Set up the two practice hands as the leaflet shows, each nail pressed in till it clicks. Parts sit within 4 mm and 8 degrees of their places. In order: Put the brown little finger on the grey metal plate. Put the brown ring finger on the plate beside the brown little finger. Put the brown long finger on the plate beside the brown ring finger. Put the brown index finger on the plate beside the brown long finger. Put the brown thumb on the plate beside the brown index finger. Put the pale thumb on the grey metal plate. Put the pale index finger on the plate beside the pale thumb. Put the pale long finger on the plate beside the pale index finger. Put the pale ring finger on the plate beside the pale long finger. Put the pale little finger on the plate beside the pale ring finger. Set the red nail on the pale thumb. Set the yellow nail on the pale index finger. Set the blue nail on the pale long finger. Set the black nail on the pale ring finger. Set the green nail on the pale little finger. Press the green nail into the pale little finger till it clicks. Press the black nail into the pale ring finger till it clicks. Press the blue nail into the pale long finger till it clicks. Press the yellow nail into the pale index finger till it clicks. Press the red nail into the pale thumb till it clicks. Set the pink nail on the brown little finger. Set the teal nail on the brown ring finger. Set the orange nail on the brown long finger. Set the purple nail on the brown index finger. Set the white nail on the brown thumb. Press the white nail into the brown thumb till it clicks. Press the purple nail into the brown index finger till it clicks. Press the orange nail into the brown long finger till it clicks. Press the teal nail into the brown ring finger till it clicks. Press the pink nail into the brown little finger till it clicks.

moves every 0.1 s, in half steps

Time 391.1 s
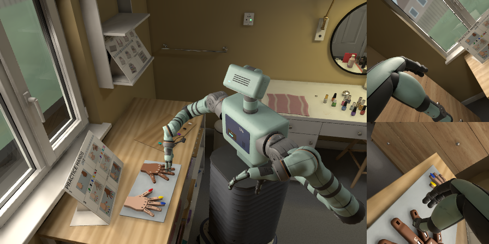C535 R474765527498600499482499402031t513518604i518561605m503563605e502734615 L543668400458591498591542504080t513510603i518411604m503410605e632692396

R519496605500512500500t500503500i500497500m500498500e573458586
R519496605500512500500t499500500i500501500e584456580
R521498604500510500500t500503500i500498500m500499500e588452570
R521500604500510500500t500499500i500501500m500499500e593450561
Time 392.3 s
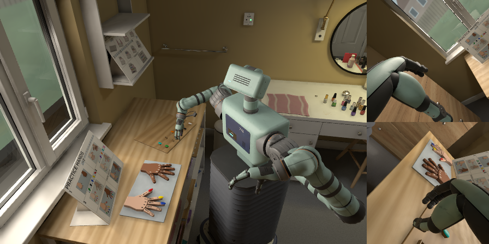C535 R487766596499600497459497409030t513518604i518560605m503561605e561709642 L543669400458591498591542504080t513510603i518411604m503410605e632692396

R518506604501512501500
R519506605500512500500e550506483
R521508604500510500500e538518481
R519508599500510500500e522512487
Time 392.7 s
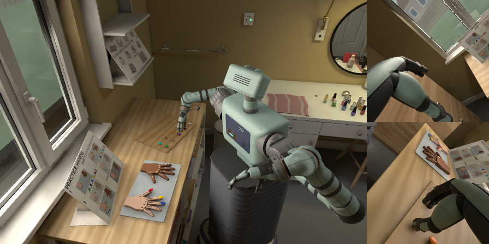C535 R492768618498600497452496413030t513518604i518560605m503561605e571710638 L543668400458591498591542504080t513510603i518411604m503410605e632692396

R515506585501510499500e512508492
R513504570501508499500e506520490
R509504553500506500500e506520490
R507504538500506500500
